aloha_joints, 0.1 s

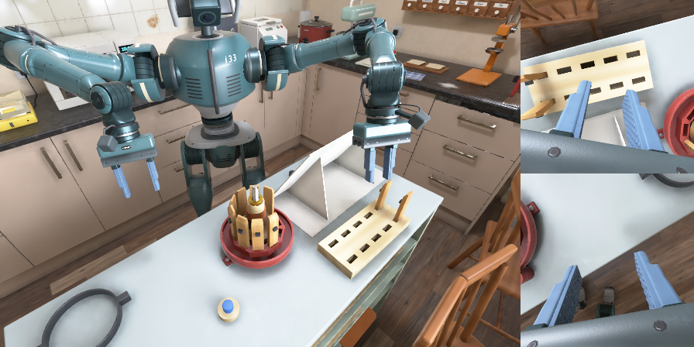R joints 128 46 -125 111 -81 64 49, 484 -198 203, 30 6 -95, 18 -98 0, 55. L joints 124 50 -124 83 -78 68 30, 580 344 230, 34 0 -94, 4 -100 1, 34. Torso joints 457. Base. Camera 996 3 617, -77 13 -63, 18 98 -2
[2.156, 0.881, -2.160, 1.456, -1.364, 1.195, 0.532, 0.31, 2.237, 0.796, -2.180, 1.937, -1.414, 1.114, 0.852, 0.50, 0.457, 0.000, 0.000, 0.000]

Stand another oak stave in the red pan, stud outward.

[2.134, 1.068, -2.128, 1.508, -1.325, 1.130, 0.048, 0.31, 2.237, 0.795, -2.180, 1.938, -1.416, 1.114, 0.853, 0.50, 0.457, 0.000, 0.000, 0.000]
